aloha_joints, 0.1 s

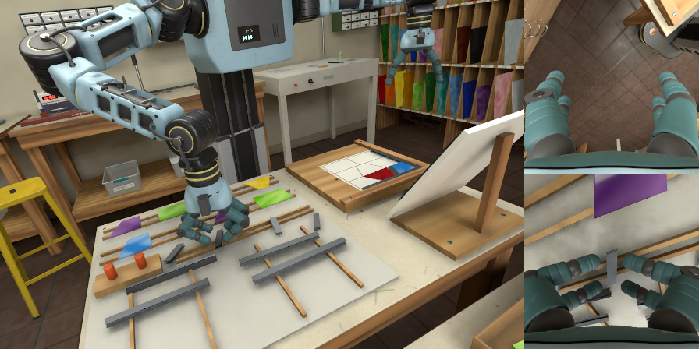R joints 33 75 -63 106 69 -66 -23, 384 -372 862, 0 0 -100, 59 81 1, 22, tips 19 -19 109, 19 19 109, -19 19 109, -19 -19 109. L joints 90 81 -95 120 -92 86 -111, 396 336 1041, 0 0 -100, -86 -51 0, 112, tips 19 66 131, 19 -66 131, -19 -66 131, -19 66 131. Torso joints 797. Base. Camera 818 -554 1211, -74 52 -43, 62 77 -13
[1.579, 1.417, -1.656, 2.091, -1.608, 1.505, -1.937, 1.00, 0.019, 0.066, 0.131, 0.019, -0.066, 0.131, -0.019, -0.066, 0.131, -0.019, 0.066, 0.131, 0.574, 1.311, -1.092, 1.844, 1.199, -1.158, -0.396, 0.19, 0.019, -0.019, 0.109, 0.019, 0.019, 0.109, -0.019, 0.019, 0.109, -0.019, -0.019, 0.109, 0.797, 0.000, 0.000, 0.000]

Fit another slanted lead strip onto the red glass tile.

[1.579, 1.417, -1.656, 2.091, -1.608, 1.505, -1.937, 1.00, 0.019, 0.066, 0.131, 0.019, -0.066, 0.131, -0.019, -0.066, 0.131, -0.019, 0.066, 0.131, 0.570, 1.303, -1.095, 1.836, 1.191, -1.150, -0.395, 0.19, 0.019, -0.019, 0.109, 0.019, 0.019, 0.109, -0.019, 0.019, 0.110, -0.019, -0.019, 0.109, 0.797, 0.000, 0.000, 0.000]
